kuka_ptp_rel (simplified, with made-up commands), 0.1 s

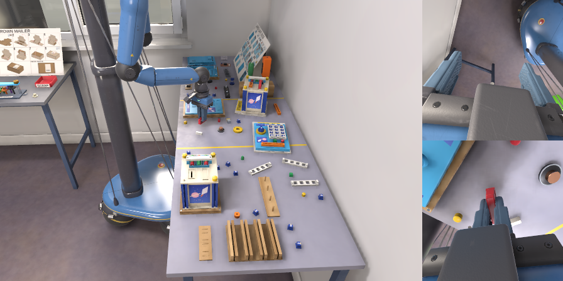R joints -4 -23 105 0 -82 -32, 282 -201 42, 0 0 -100, 59 -81 0, 11. L joints 90 -8 121 0 -113 -90, 80 509 193, 0 0 -100, 0 -100 0, 94. Torso joints 815. Base. Camera -50 -1412 846, 24 76 -60, 95 -30 0

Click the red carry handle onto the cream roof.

R: PTP_REL {A1 4.57, A2 0.59, A3 2.93, A4 0.09, A5 -3.44, A6 -6.51}
R: GRIP(0.0)
L: PTP_REL {A1 -0.07, A2 -0.01, A3 0.01, A4 -0.02, A5 0.00, A6 0.06}
